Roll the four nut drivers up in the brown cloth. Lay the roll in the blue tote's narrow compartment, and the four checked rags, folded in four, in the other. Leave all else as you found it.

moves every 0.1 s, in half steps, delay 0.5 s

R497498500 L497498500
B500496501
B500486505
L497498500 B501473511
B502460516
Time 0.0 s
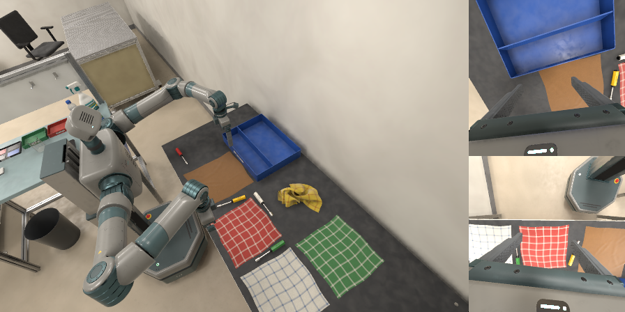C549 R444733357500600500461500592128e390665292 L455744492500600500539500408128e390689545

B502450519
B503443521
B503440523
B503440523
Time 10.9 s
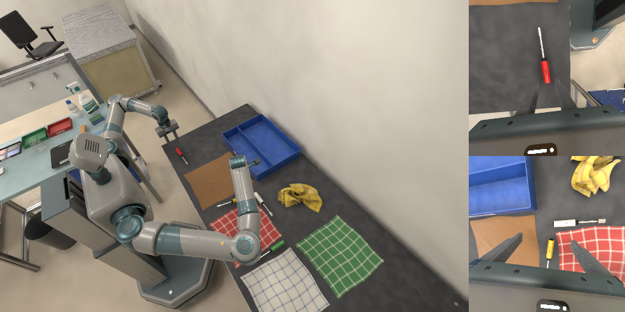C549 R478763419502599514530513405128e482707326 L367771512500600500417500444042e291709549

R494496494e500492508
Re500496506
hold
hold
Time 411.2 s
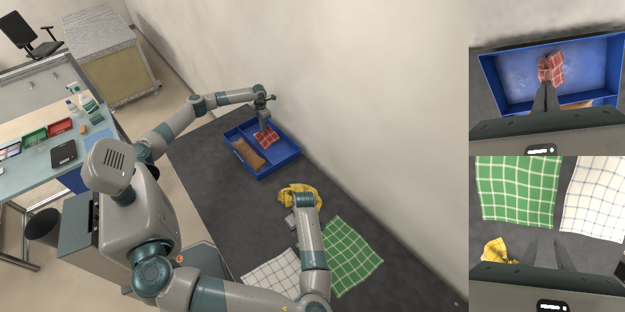C549 R535760355500600500414499449038e523691271 L508764519505600491550490414003e423690500

L483524525493500496500
L483524525493500496500
L483524522493500496500
L481522524492500494500
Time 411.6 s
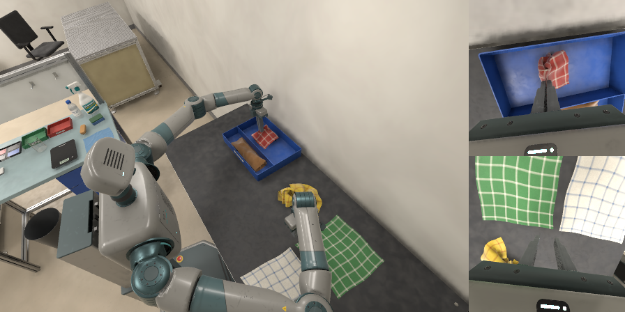C549 R535760355500600500414499449038e523691271 L505768523508599487551485415003e421692501

L481522524492500494500
L481518527494500494500
L483516525496500496500
L483514522496500496500
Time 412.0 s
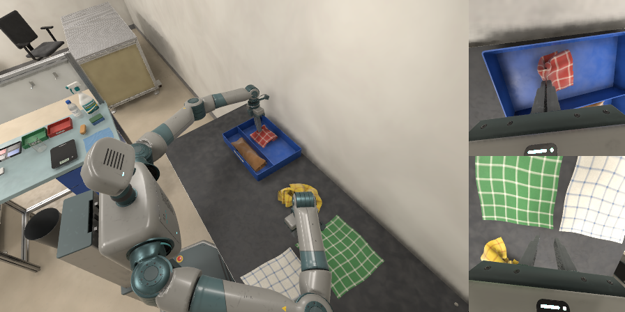C549 R535760355500600500414499449038e523691271 L502772528510598482550479416003e420695500

L484512518
L486510517496498499500
L487506515
L489504514497500500500
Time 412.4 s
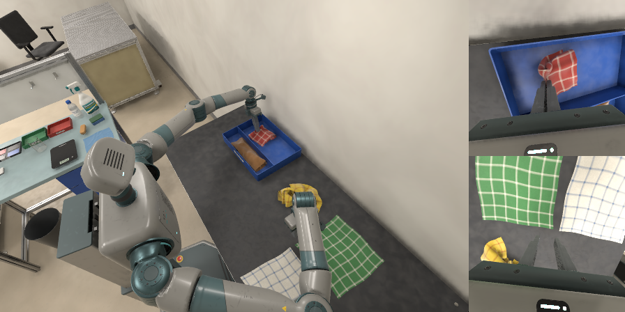C549 R535760355500600500414499449038e523691271 L500776533514596477549473417003e421697499

L490502507499500499500
L493500501
hold
hold
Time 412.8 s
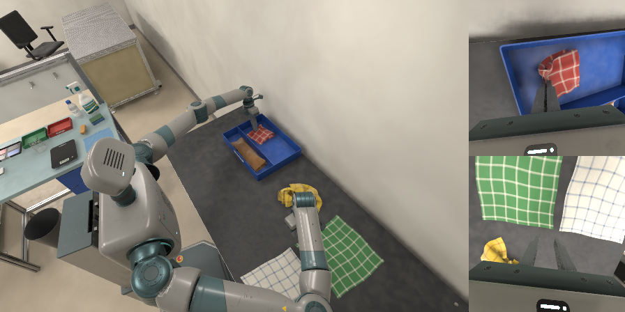C549 R535760355500600500414500449038e523691271 L497779537515596475549470418003e425698497

L496498496
hold
hold
hold
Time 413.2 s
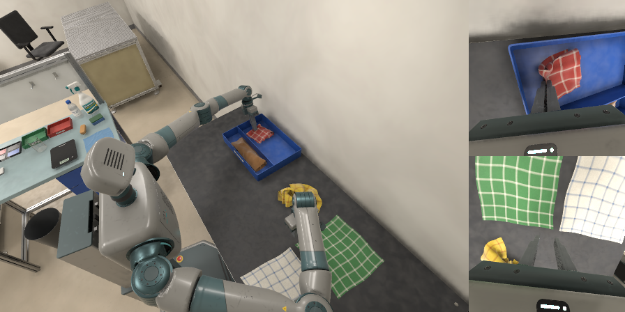C549 R535760355500600500414499449038e523691271 L496780539516595473549469418003e428698496

L493494496501506501500
L492492497504512501500
L490490498504518501500
L490492498504518501500
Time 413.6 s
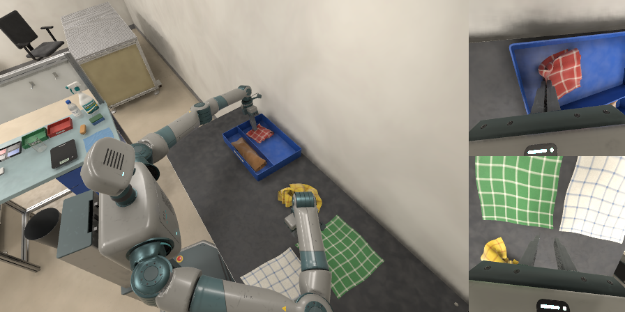C549 R535760355500600500414499449038e523691271 L496780539516595473549469418003e428698495

L490492498504516501500e560490467
L490494496504514501500e548494472
L490496493501512501500e533492479
hold
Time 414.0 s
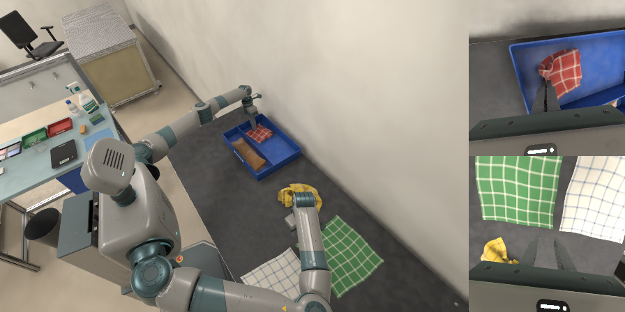C549 R535760355500600500414499449038e523691271 L496780539514595474545470416003e430698495

hold
hold
L494494491
hold
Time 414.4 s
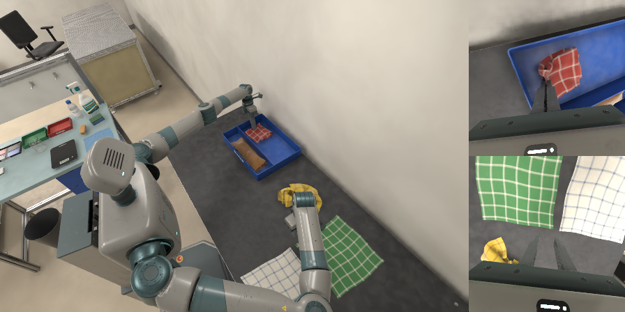C549 R535760355500600500414499449038e523691271 L495779540511596474537472412003e437696491

hold
hold
hold
L494492494503500500515e481502515
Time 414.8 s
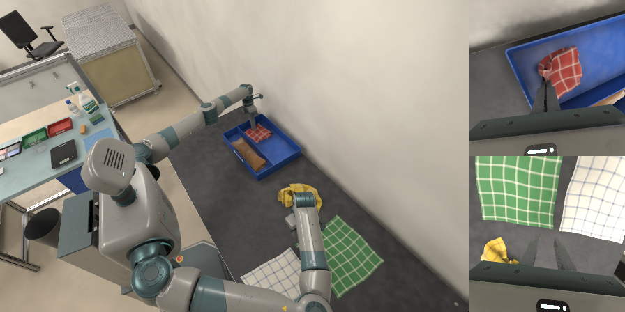C549 R535760355500600500414499449038e523691271 L494779540510596474536472411003e438696490

L493488496e463500525
L490480498504498501500e453498532
L489476500504496501500
L491472503507496501500
L493470501507496501500
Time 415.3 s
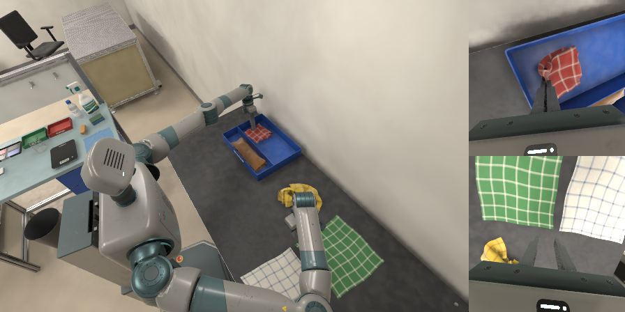C549 R535760355500600500414499449038e523691271 L495779540510596474536472411011e437696491

L496466501508494503500
L496464499513492504505
L499458496515490507500
L500454489518488507503
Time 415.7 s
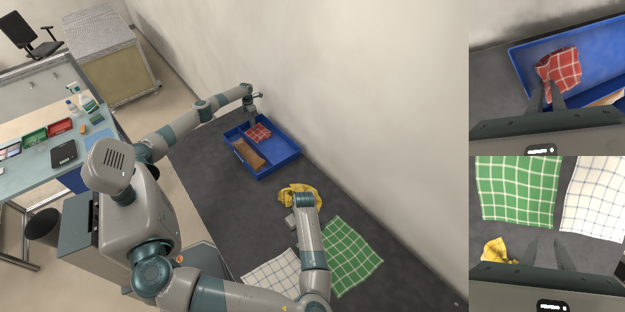C549 R535760355500600500414499449038e523691271 L494776541509597477537476410018e428695497

L506450480517484509500
L510450473517482509504
L520454455513482507500
L528456442511482506500e513478499
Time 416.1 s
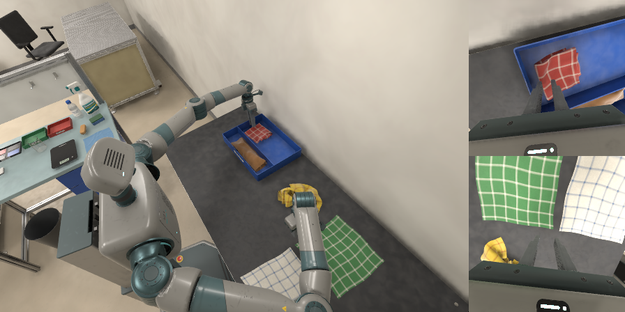C549 R535760355500600500414499449038e523691271 L493771542507599485542483411023e420692501

L533462431507484504500e523480495
L536470425506486506504
L539478423503490503500
L539484423501492501500
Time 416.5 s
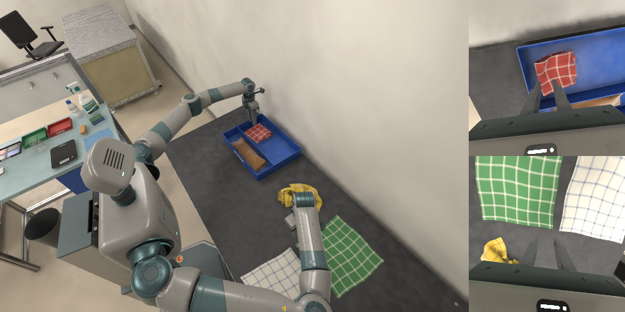C549 R535760355500600500414499449038e523691271 L495763538503600495551494414030e417688503

L535488433500494500500
L525492448500496500500
L515494469
hold
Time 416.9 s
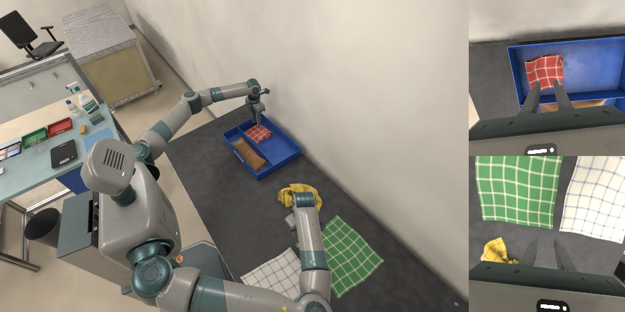C549 R535760355500600500414499449038e523691271 L502758526500600500558499419034e419685502

hold
hold
R501498499 L506498480500502500500
R504498501501502499500 L516498459500506500500
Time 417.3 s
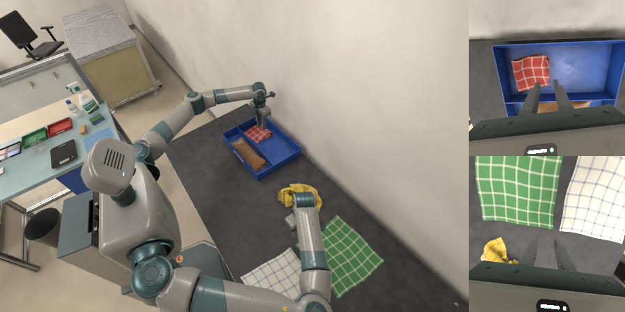C549 R535760355500600500414499449038e523691271 L507756517500600500561500421034e422685501

R511498506501504499500 L529498430500512500500e531500483
R518498510501508499500 L539498409501516501503e541498476
R525498512500510500500 L545498394501518501500
R528498512500512500500 L547496387500520500500
R531498515500514500500 L545498389500520500500
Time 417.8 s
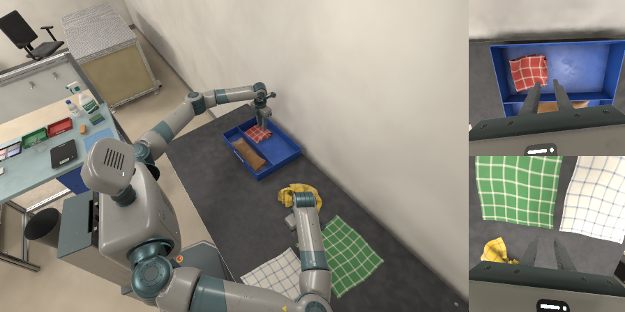C549 R535760355500600500414499449038e523691271 L508756515500600500560500420034e424685500

R534498517501518499497e505496528 L544498387500520500500
R535498519501520499500e505494528 L544498387500522500500
R538498519501520499500 L544498387500522500500
R538500519501520499500 L541498390500522500500
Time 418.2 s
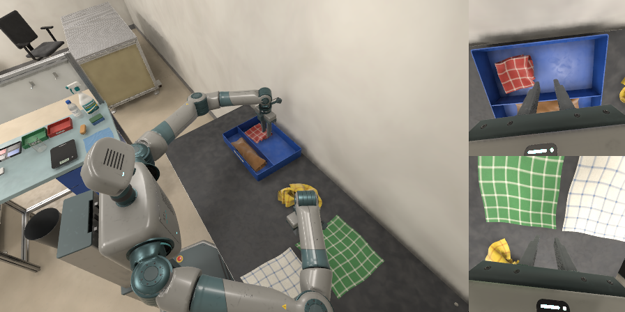C549 R539760358500600500411500454038e524691274 L516756498500600500551500414037e431685497

R539498520501520499500 L538500393500522500500e561502451
R542500520500522500500 L537502397500522500500
R545500523500524500500 L535504399499522499500
R548504523499528499500 L535508399499522499500
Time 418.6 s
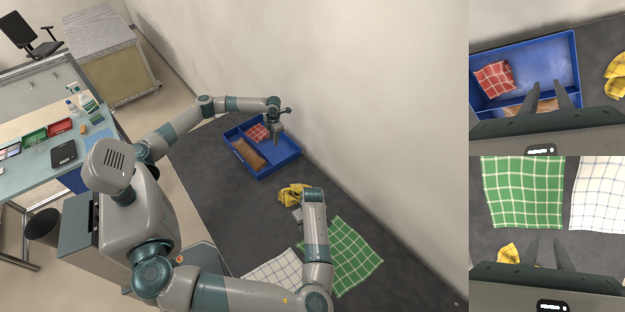C549 R545760361500600500407500463035e525690278 L523757481500600501542501409037e440686491

R551504526500530497500 L534512400499522499500
R553506526500534497500 L532516399500524500500
R556508529501534499500 L531518400500524500500
R559512529501538499500 L529524404500522500500e555512433
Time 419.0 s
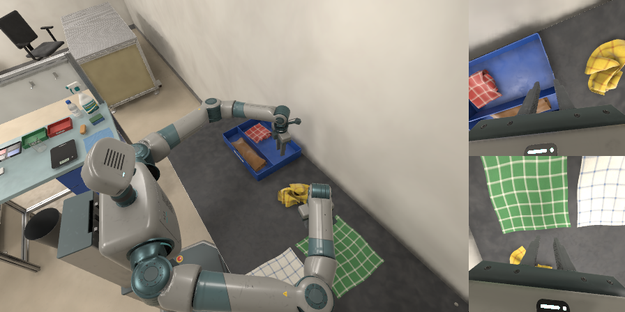C549 R552760364500600500403500475035e525690284 L531757463500600501529501404037e449687483

R558514530501538499500 L528530411500520500500
R548514526500534497500 L522536431500516500500
R534514520500526497500 L515538449499512499500
R522514514500520497500 L507542468
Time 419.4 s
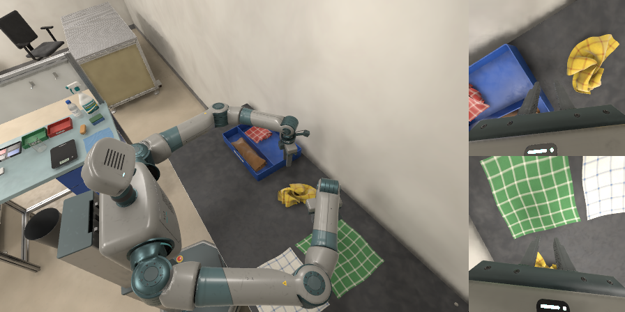C549 R561761369500600500400500493035e525691293 L537759446500600500516500401037e458689474

R517514512500516500500 L503544477499504499500
R511512509500512500500 L503538483
R508510506500508500500 L503528489500502500500
L500516494
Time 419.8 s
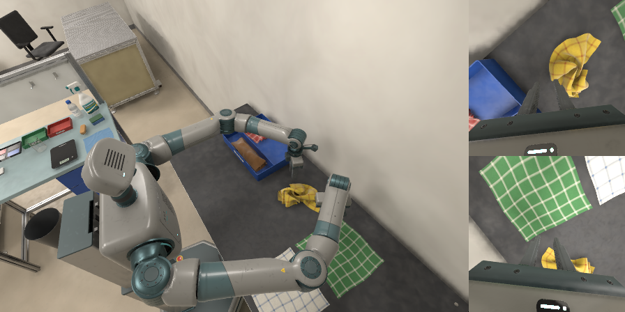C549 R571764374500600500401500514035e525692303 L542765432499600501504501400037e464692465

R501500501500502497500
hold
hold
L497498500
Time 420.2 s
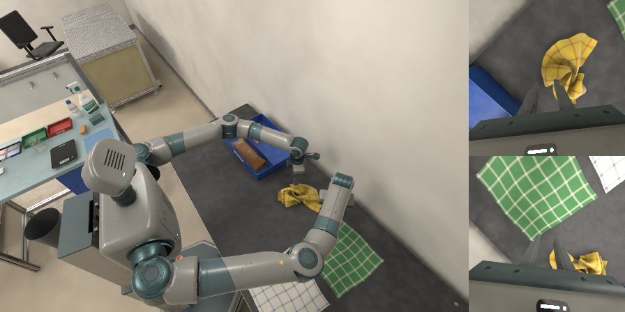C549 R574767376499600500403499523035e524693307 L543772428500600500502500400037e465696462

hold
hold
L497498500
L496498501
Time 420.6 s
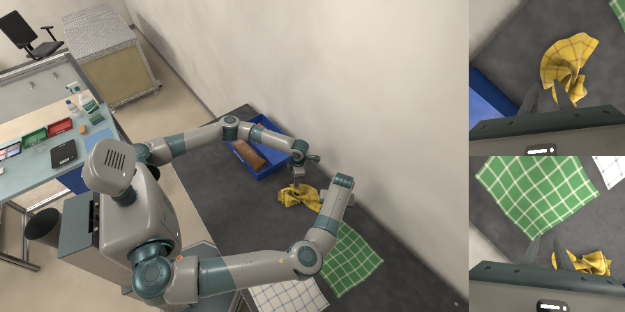C549 R575767377500600500403500525035e524693307 L544774428499600500502500400037e466696461

hold
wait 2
L497510500
L497524500499500499497
L494536500497500500500
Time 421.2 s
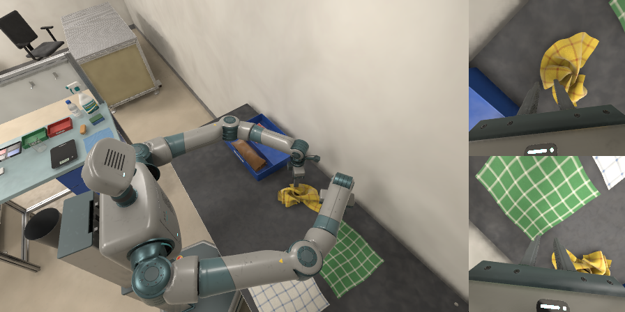C549 R575767377501600500403501525035e524693307 L543774428500600500502500400037e465697461

L494536500
L494532500
L496526499
L499520499
L499518499
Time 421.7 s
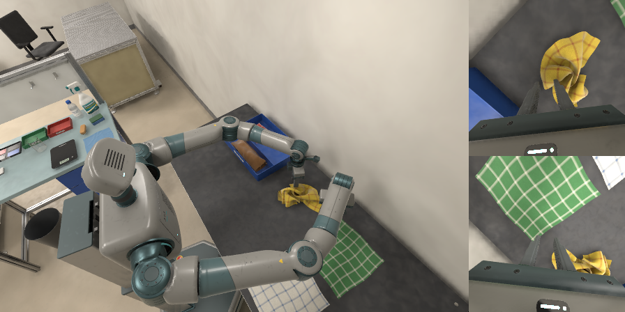C549 R575767377501600500403501525035e524693307 L543777428500600500502500400034e465699461

L497512500
hold
hold
hold
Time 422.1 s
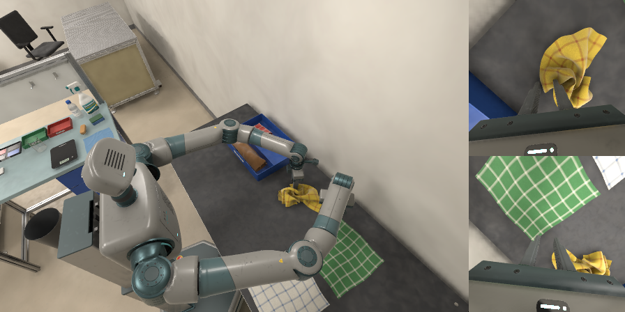C549 R575767377501600500403501525035e524693307 L543782428499600499502499400034e465702460

hold
hold
L497502500
hold
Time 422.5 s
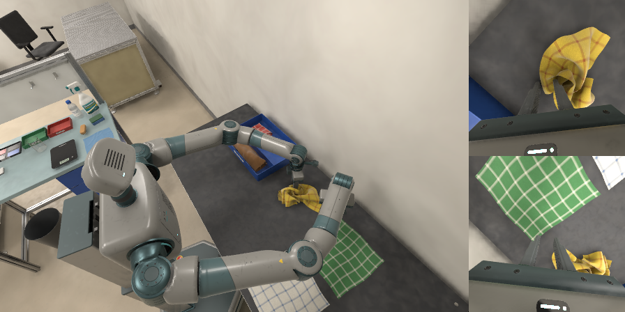C549 R575767377501600500403501525035e524693307 L543784428500600498502499400034e465702460

L497504500
hold
hold
L497502500
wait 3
L496504499500500500496
L496504496
L497502494501500499494
L497502494
L497502494501500499495
L496504493
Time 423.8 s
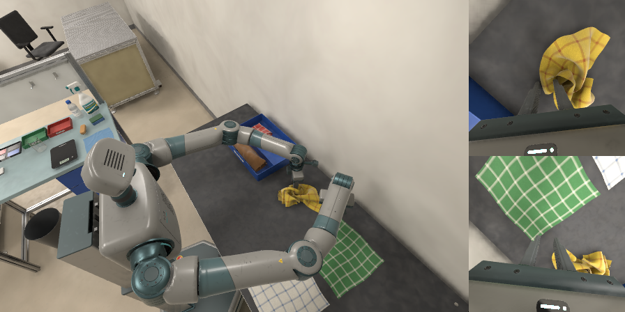C549 R575767377501600500403501525035e524693307 L543784428500600498502498400032e465703460

L497504494500500500496
L497504491
L496504493501500501496
L497502491
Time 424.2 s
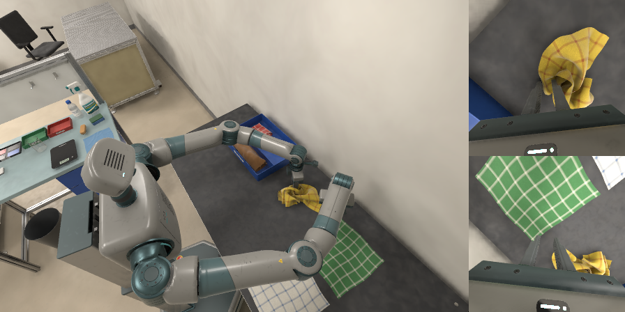C549 R575767377501600500403501525035e524693307 L543784427500600498502498400021e465703460

L497502491500500500497
L497504491
L496504493500500500497
L496504493
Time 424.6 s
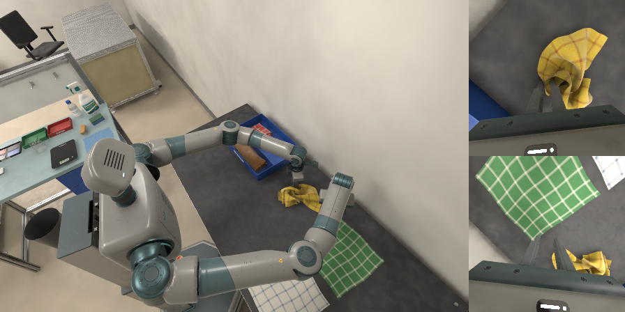C549 R575767377501600500403501525035e524693307 L543784426500600498502498400012e465703459

L496504493
L497504491
hold
L497502494
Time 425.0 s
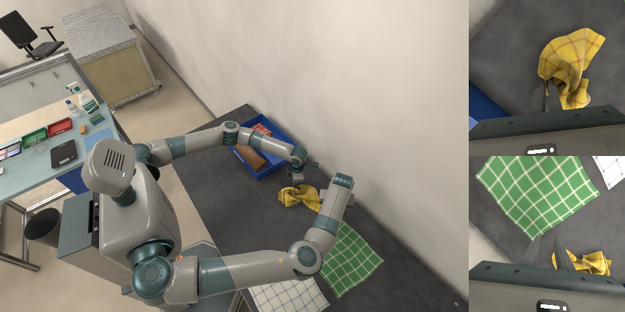C549 R575767377501600500403501525035e524693307 L543784425500600498502498400003e465703459

hold
hold
hold
hold
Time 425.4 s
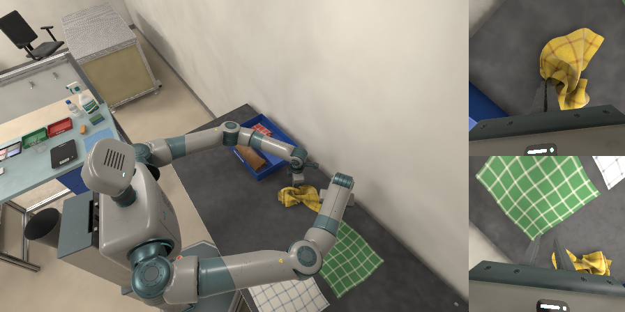C549 R575767377501600500403501525035e524693307 L543784424500600498502498400003e465703458

L497498497500502500500
L497494500501504499500
R497500500500502500500 L499484504501506499500
R497500503 L498476513503510500500
R494502506500504500500 L500468517503516500500
R493502510500506500500 L498468521503522500500
R493504513500510500500 L500470523501530499500
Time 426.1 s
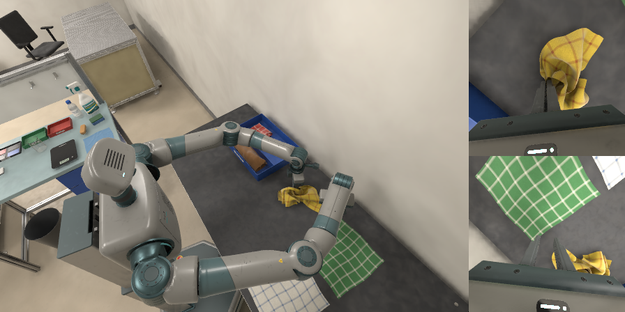C549 R575767377501600500403501525035e524693307 L543784424499600499501499400003e466703458

R491504517500512500500 L500474525500536500500
R490506518500514500500 L500478523500540500500
R488506520500514500500 L500482520500542500500
R487506521500514500500e493500527 L500484517500542500500
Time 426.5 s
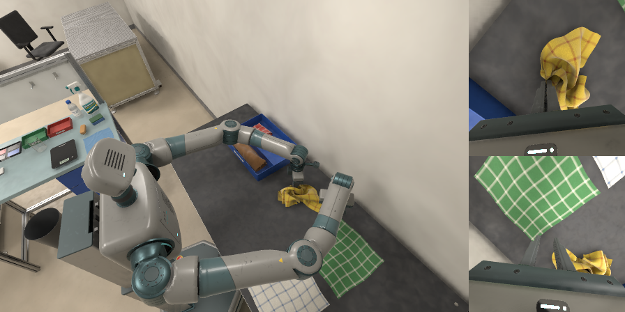C549 R574768377500600500404500527035e524694308 L543780427500600500493500400003e465700460

R487506524500514500500 L500486517500544500500
R486506525501514499500 L500488517500542500500
R484510530500514500500 L500488517500542500500
R483514534500514500500 L500490517500542500500
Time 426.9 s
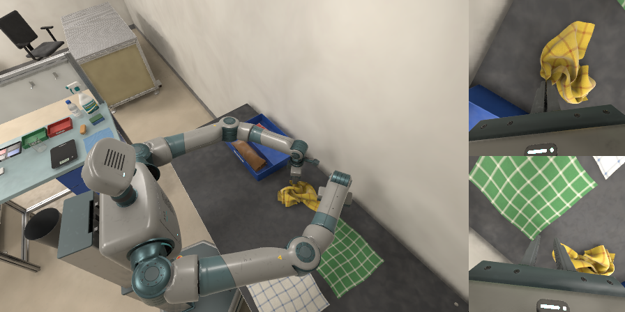C549 R573769381500600500406500534035e523695311 L544776431500600500470500404003e465698462

R480516539500514500500 L501490516500542500500
R478518541500514500500 L501492516500538500500e503490497
R478518541501512499500 L501492513500534500500e506490494
R483516534501510499500 L501494510500528500500
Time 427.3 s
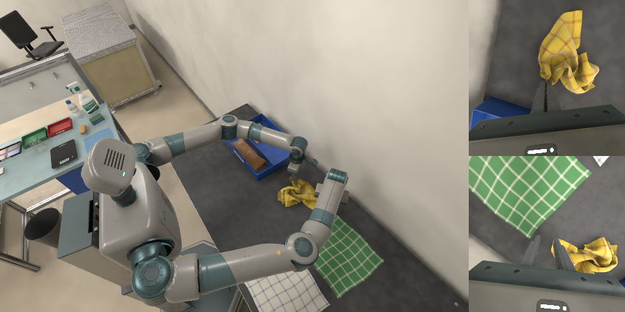C549 R571771386500600500410500543035e522695315 L544774434500600500445500417003e464696463

R486512525501508499500 L500496506500522500500
R491506514 L500496503
L499496501501506499500
hold
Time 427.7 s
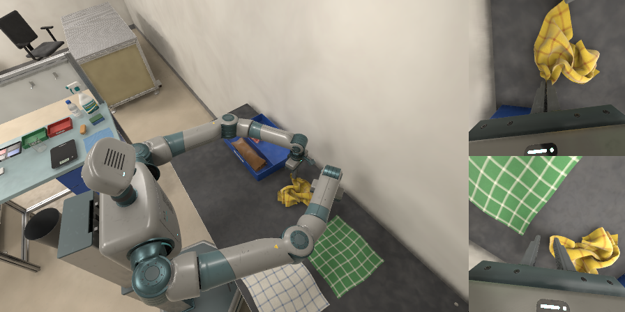C549 R568774392500600500413500549035e520697322 L544773437500600500429500430003e464694464

R497498497
L497498497500500500500
hold
hold
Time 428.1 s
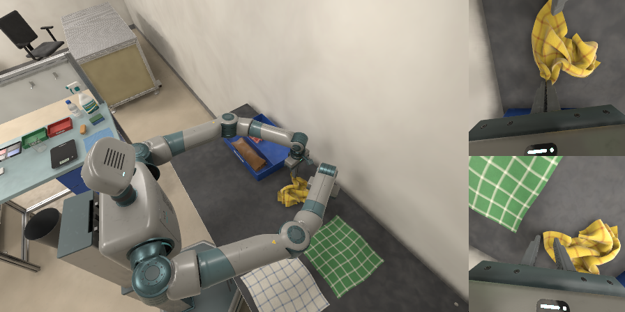C549 R567776396500600501415500552035e519698325 L545773438500600500422500437003e464694464

hold
R496496496 L499498496
hold
hold
R497498497
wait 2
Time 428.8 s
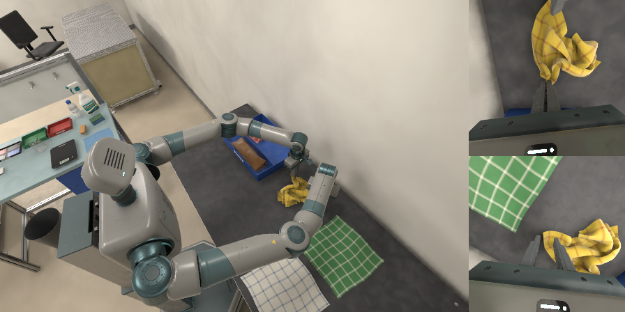C549 R567776396501600501415500552035e519698325 L545773438500600500422500437003e464694464

R500502506500486500500
R503506514500474503500
R504516518500468503500
R504524516501472501500
R503528509
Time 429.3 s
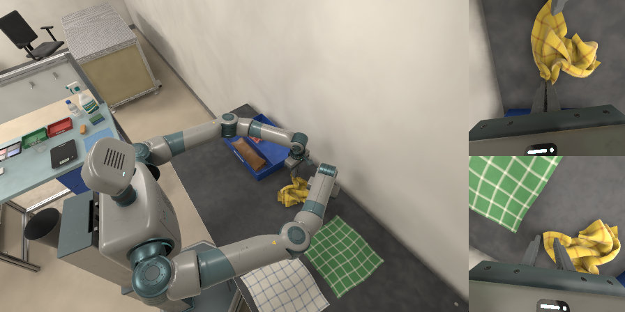C549 R567776396501600501415500552035e519698324 L545773437500600500422500437003e464694464

R500526503500492500500
R499520499500498500500
R496516499
R497510497
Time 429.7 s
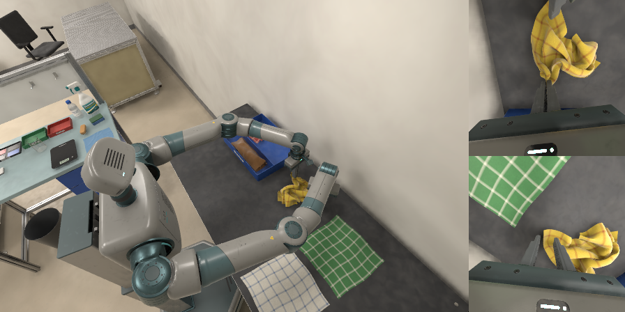C549 R568779398499600501408499538035e516698331 L545773437500600500422500437003e464694464

hold
hold
hold
hold
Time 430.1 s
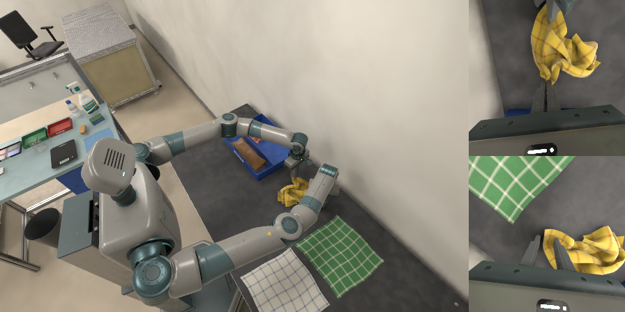C549 R568783399498600501406498535035e514700334 L545773437500600500422500437003e464694464

hold
hold
R494496497
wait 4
R496498496
